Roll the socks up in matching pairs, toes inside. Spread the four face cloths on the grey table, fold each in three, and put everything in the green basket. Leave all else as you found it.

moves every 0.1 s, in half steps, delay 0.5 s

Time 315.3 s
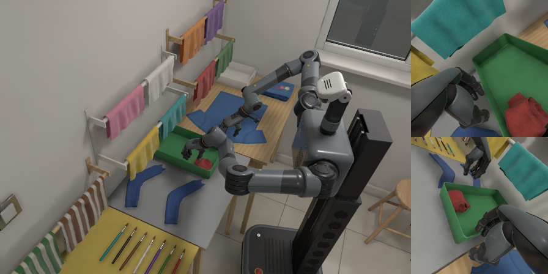C544 R550809574500600500402500481035t517521624i526572625m506572625r485573621e642718614 L502808532501600500591499459030t517476623i526430625m506430624r485429621e540735435

hold
R493498495500504500500r500499500 L496500489501500502500
R470494480500512504500 L478504455501498506500
R447490468501518509500t500502500i500499500m500499500r500499500 L463510424502494508500
R437490463502522511500t500506499i500497499m500498499 L459512413504494507500
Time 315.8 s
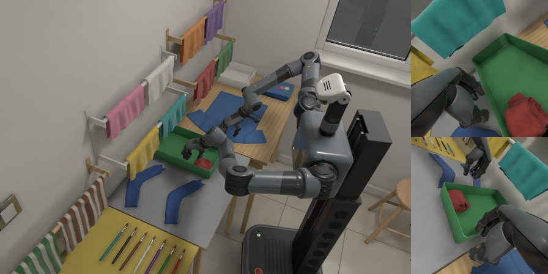C544 R550810574500600500402500481035t517521624i526572625m506572625r485573621e642719614 L502808532501600500591499459030t517476623i526430625m506430624r485429621e540735435

R436492461502524511500t500501500i500499500m500499500r500499500 L459512417504496507500e512502437
R437494460500524512500 L461512425503494510500e514500444
R438496462501522513500t500499500r500499500e399490485 L463512432503494510500
R435496459501522513500t500504500i500498500m500499500r500499500 L464514433502494508500
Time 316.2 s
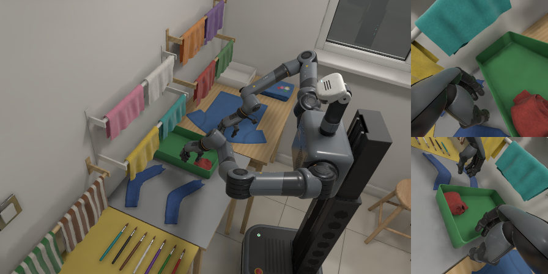C544 R544809571496600500401496489034t517521624i526572625m506572625r485572621e634718615 L498809524497600501592503461030t517476623i526430625m506430624r485429621e541736427

R432498451503522512500t500501500i500499500 L461514437502494508500
R434502446504522511500 L460518440503496510500
R431504441504520511500 L461516444504498511500
R429508433504518511500 L458516448503498510500
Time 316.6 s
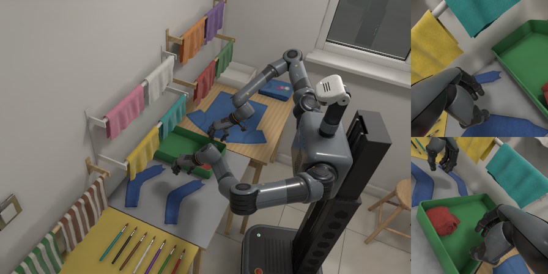C544 R529807562488599501401488506032t517523624i526571625m506571625r485571621e614716614 L489811507490599504593510465030t517476623i526430625m506430624r485429621e544736414

R429508425504516511500t500499500 L456518452503496510500
R429512425504518511500e405526419 L453520455504496511500
R428514428504518511500 L453520458504498511500
R430514434504518511500 L451520464503498510500e506522494
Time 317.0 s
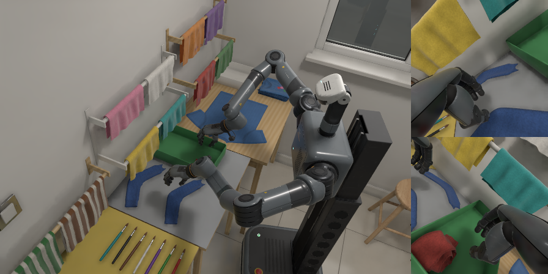C544 R512807548479598506405478524029t517524624i526570625m506570625r485570621e590718605 L479815492482598506593519469030t517476623i526430625m506430624r485429621e548740406

R435514448504518511500 L452518470503498510500e503522501
R439516466504518511500 L453516479504496511500e501530506
R442518483504514511500 L454516485504496511500
R442520496503510510500 L454518492504498511500
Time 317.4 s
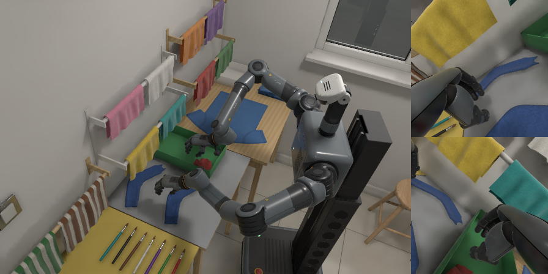C544 R498810534473596511411471534030t517524624i526570625m506570625r485570621e569724588 L470819483475597508592526471030t517476623i526430625m506430624r485429621e550745402

R444524507505506509500 L451516496503500512500
R441528513505502509500 L449516500503500512500
R438534517505502509500 L444514503504500511500
R436538521505502509500e490536455 L440512507504500511500
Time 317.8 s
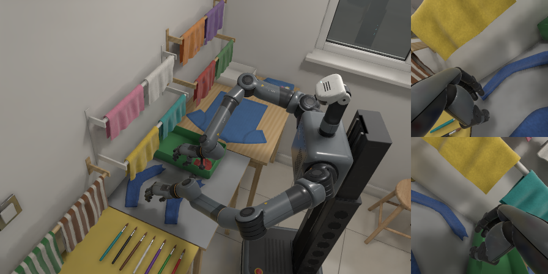C544 R482814526467593518419462545030t517524624i526570625m506570625r485570621e559732573 L458823477467594510590535474030t517476623i526430625m506430624r485429621e550752403

R433540525505502509500e490528443 L435512512504500511500
R433540527505502509500e491530433 L437510518504500511500
R439536526504502507500e495534431 L444512519503500510500
R463518517 L469508511501498506500
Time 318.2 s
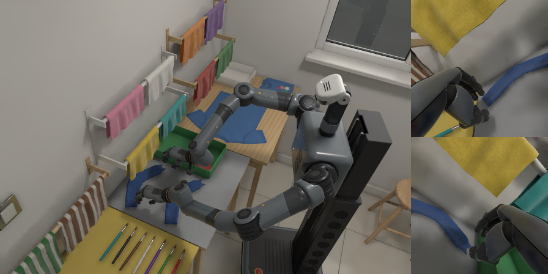C544 R470819528463590522423457546030t517524624i526570625m506570625r485570621e556740564 L447826477460591512587542475030t517476623i526430625m506430624r485429621e550761410

hold
R501496502501500502500
hold
hold
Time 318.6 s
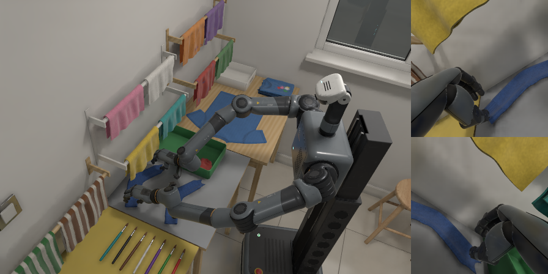C544 R456828533459587526426451546030t517524624i526570625m506570625r485570621e555747550 L433829481453587514584549475030t517476623i526430625m506430624r485429621e550772427

hold
hold
hold
L499498503
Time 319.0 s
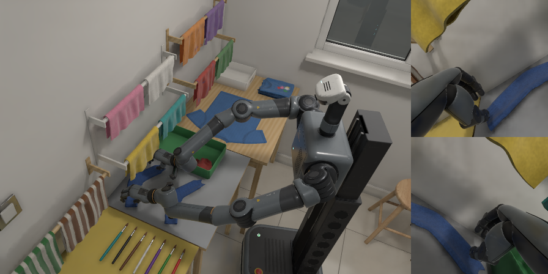C544 R454828534458587527427450546030t517524624i526570625m506570625r485570621e555748548 L432829481452587514583550476030t517476623i526430625m506430624r485429621e550774429

L498498501
hold
hold
R502502499m500499500 L501502502i500501499r500501500
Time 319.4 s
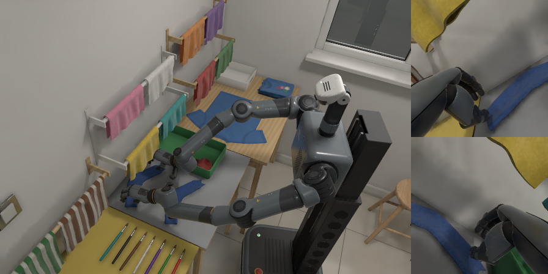C544 R454829534458587527427450546030t517524624i526570625m506570625r485570621e555748549 L432829481452587514583550476030t517476623i526430625m506430624r485429621e550774429

R502510499499500498500i500499500 L503510505499500498500t500499500m500501500
R501520502498502497500i500501500r500499500 L504520507500498496500i500501500r500502500
R501524502495504496500t500504500i500498500m500499500 L505524509499496494500t500497500i500503500
R500522500495504496500t500501500 L505522509499498494500t500499500i500501500m500502500r500502500
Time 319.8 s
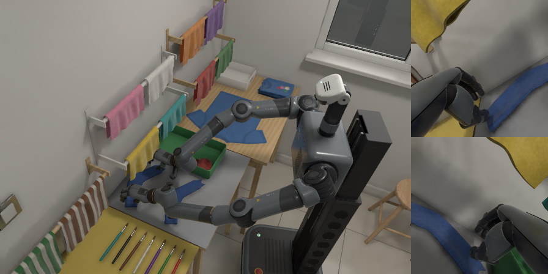C544 R454829534458587527426450546030t517524624i526570625m506570625r485570621e555748549 L432829481452587514583550476030t517476623i526430625m506430624r485429621e550774429

R502516499497502495500t500504500m500499500r500499500 L503516505497498495500t500497500i500501500m500501500r500505500
R503512498496502493500t500499500 L505512504497496495500t500492498i500504499m500503499r501506500
R503508498492502491500 L504508502497496488500t500499500i500501500m500501500r500502500
R504506500490502487500 L504506500496498481500t500502501i500499500r500497500e479456503
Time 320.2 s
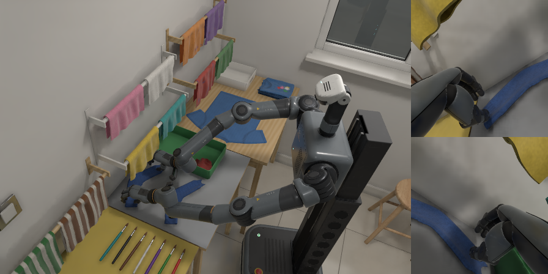C544 R454832534460588526426453548029t517524624i526570625m506569625r485570621e555751547 L433833483454588513585547477027t517475623i525431625m506431624r485431621e550774432

R506508499488502484500 L505506497493500481500t500506502i500498501m500499501
R510508497488502484500t499495501 L508508493493498481500
R513508495488500484500 L514508492495498480500t499507501
R515508494490500483500t499493501 L516510491495498480500t499508502
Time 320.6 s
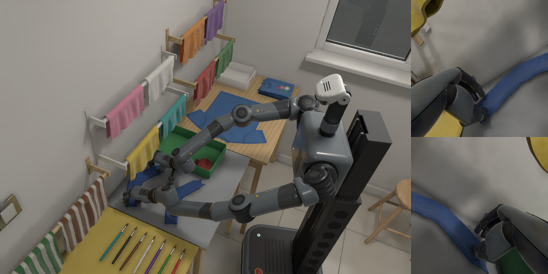C544 R455835534467592522424460552023t517528623i525568625m506568625r485569621e555753547 L434836484461592510589540478019t517470622i525435624m506433624r486436621e549772434

R518510492490502483500 L517510490495498480500t499509502
R521510492488502484500t499493501 L520510491495498480500e488450511
R523510491488500484500t499493501 L524512489495498480500t499509501e491458508
R525510490487500482500t499493501 L525512488493498481500t499509501e493476500
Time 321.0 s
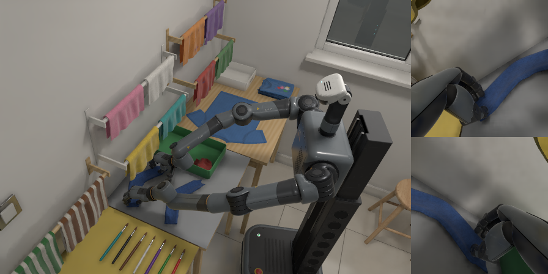C544 R458836533479597514421474556023t517528623i525568625m506568625r485569621e555752550 L436836482475597506594526478021t517470623i525433625m506433625r486432621e544761435

R526510489489502481500t499493501 L527512487495498480500t499509501
R525508488491502484500 L526510489495500480500
R517506493495500491500t500495501 L518510494
R506506499498500497500 L507508500
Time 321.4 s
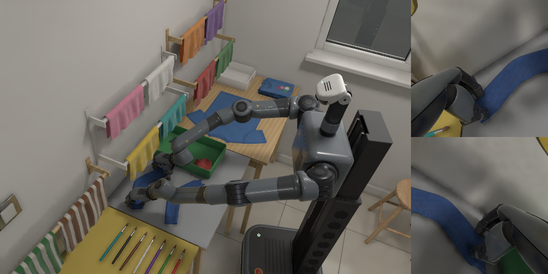C544 R462836531489599507419487558025t517526623i525568625m506568625r485569621e556751554 L440836480487599503597514478023t517472624i525433625m506432625r486432621e542751436

Rt500498501 L501508502499500498500t500503500
Rt500499501
L501508502t500501500
Rt501500500 Li500499500
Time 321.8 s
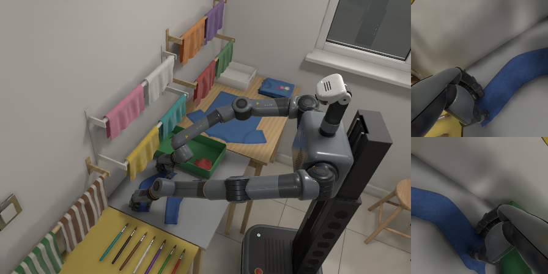C544 R467837529500600500419500559030t516522624i525568625m506568625r485569621e556750557 L446837477499600500598501479028t516477624i525433625m506433625r486432621e541747435

Lt500500499
Rt501501500 Lt500499500
hold
Rt501502500 L499506503i500501500m500501500r500502500
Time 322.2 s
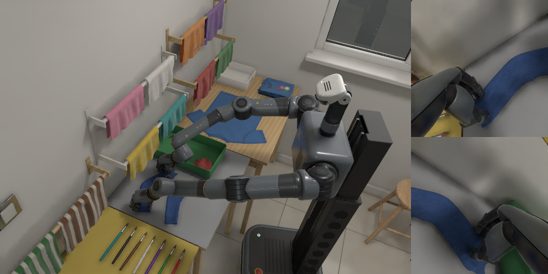C544 R468837529500600500419501559029t516522624i525568625m506568625r485569621e556750557 L446837477500600500598500479028t516478624i525433625m506433625r486432621e541747436

Rt500504499i500498500m500498500r500498500 L499504503t501493499i500504499m500503499r501507500
Rt501509498i500497499r501494500 Lt501486497i499508498m500505499
R498504501t501515497i500494499m500497499 Lt502480495i499511497m500506498r501506499
Rt502517496i499493498m500496499 Lt501485496
Rt501511497r500498500 Lt501494498i500504499m500503499r500503500
Rt500504499i500497500r500497500 Lt500502501i500500501m500501501r500503500
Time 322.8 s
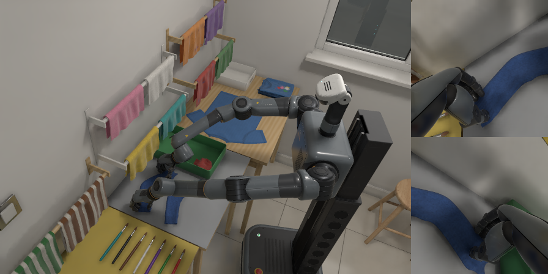C544 R468837529500600499419501559028t517523624i525568625m506568625r485569621e556750557 L446837477500600499598500479027t516477624i525433625m506433625r486433621e541747436

Rt500497501i500500501 Lt500505502i500499501
R500500500t500497501 Lt499505502r500502500
Rm500499500r500498500 Lt499504502i500499501m500501501r500503500
Rt500500501i500499500r500498500 Lt500501501i500500501m500501500
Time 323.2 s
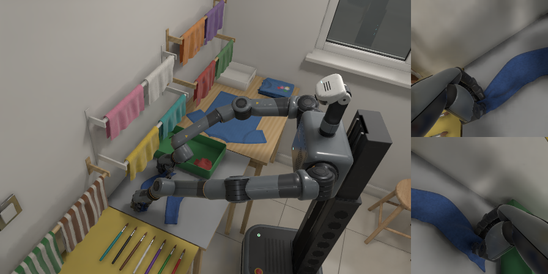C544 R467837529500600500419501559008t518538621i525562623m506564624r486563621e556750557 L446837477500600500598500479002t518459620i524443622m506439623r486440621e541747436

Rt500506499i500496499m500497500 Lt500497499i500502500m500502500
Rt501513496i499492498m500495499 Lt500494498i500504499m500503499r500502500
Rt502520491i499488495m500492497r500498500 Lt501490497i500506498m500504499
Rt503520490i499488495m500493497r500498500 Lt501489497i499507498m500504499
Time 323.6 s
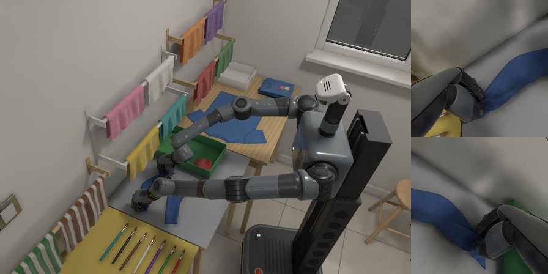C544 R467837529500600500419500559007t518538621i525560624m506563624r486560621e556750557 L446837477500600500598500479007t517464622i524442623m506440624r487444621e541747436

Rt503521490i499486495m500494498r500498500 Lt502481492i499511496m500506498r500501500
Lt503478490i499514494m500507497r500501500
Rt503521489i499485494m500494498r500498500 Lt503476488i499516493m500508497r500502500
Rt504522489i499484493m500493498r500498500 Lt503476488
Ri499483493r500498500 Lt503475488m500507497
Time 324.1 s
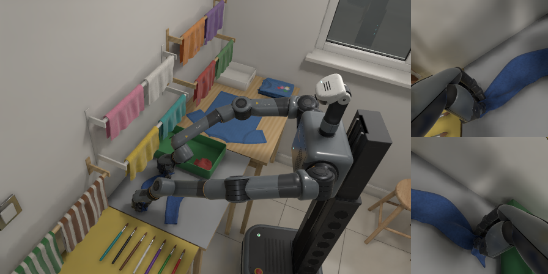C544 R467837529500600500419500559000t517543620i525558623m506558622r486558621e556750557 L446837477500600500598500479000t517460621i524445623m506443623r487446621e541747436

Li499517493m500508497r500501500
Rt504523489m500493497r500499500 Lr500501500
R500500500r500499500 Lt504475488i499518493
R502496499i499482493 L503498498t504474487i498518492m500508496r500502500
R505490497t504523488m500492497r500499500 L507492496i498519492
R510482497r500499500 L509482495t504473487m500508496
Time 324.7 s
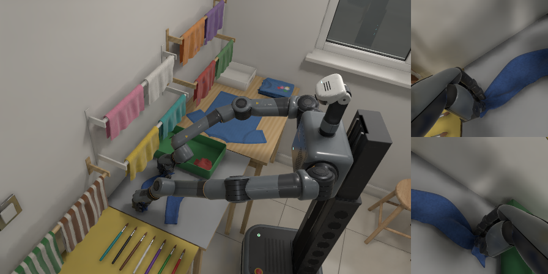C544 R468837529500600500419500559000t517544620i525558624m506556623r487554621e556750557 L446837477500600500598500479000t517459621i524444624m506446624r487449621e541747436

R515474494 L513472495
R518466492i498481492m500492496r500499500 L519466493m500509496
R518464492 L520466491r500501500
R511478496t504524487 L510478494i498520491
hold
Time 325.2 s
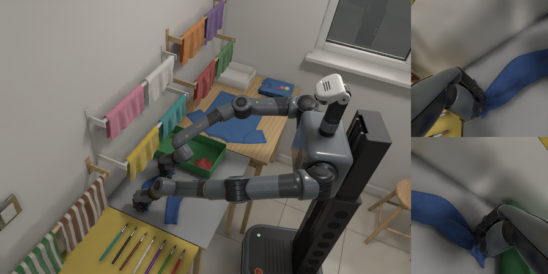C544 R469835528500600500419500559000t517544621i525558624m506556624r487553621e556748559 L447835477500600500598500479000t517459621i524445624m506446623r487450621e541744433

L501500502
Lt504472486
hold
hold
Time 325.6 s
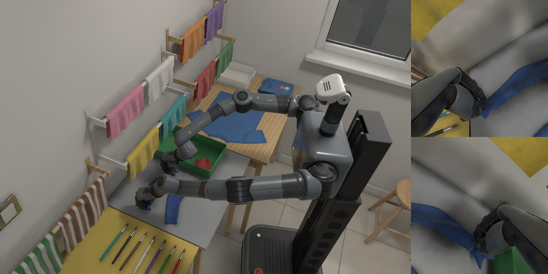C544 R472829526500600500419500559000t517544621i524558624m506556624r487552621e556743563 L451829475499600500598501479000t517459622i524445625m506447624r487451621e541737427

Lm500509496
L499500498
L499502498
Lr500501500
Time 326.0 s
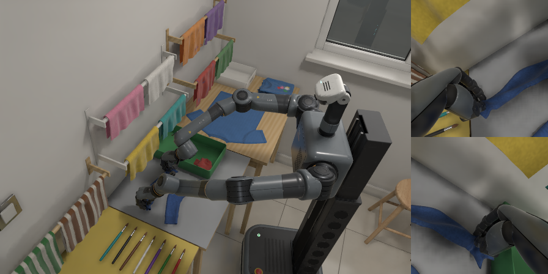C544 R472829527500600500419500559000t517544621i524558624m506556624r487552621e556743563 L451829475500600500598500479000t517459622i524445625m506447624r487451621e541737427

hold
hold
hold
hold
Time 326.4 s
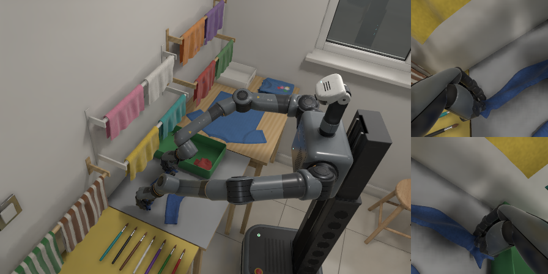C544 R472829527500600500419500559000t517544621i524558624m506556624r487552621e556743563 L450829475500600500598500479000t517459622i524445625m506447624r487451621e541737427

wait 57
R533492485 L529490486
R566484471500502500500 L558484473e513458439
R577482465 L568482470
R571488466 L566488474502502499500
R562496471499502498500 L558496476
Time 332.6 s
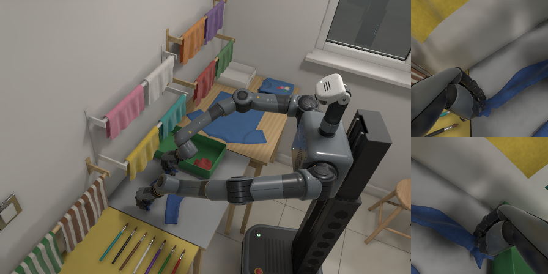C544 R472829527500600500419500559000t517544621i524558624m506556624r487552621e556743563 L451829475500600500598500479000t517459622i524445625m506447624r487452621e541737427

R555502475 L550504478499502498500
R549510476 L545510481499502498500
R545518478502502499500 L540516486502502499500
R540524481 L536526486502504499500
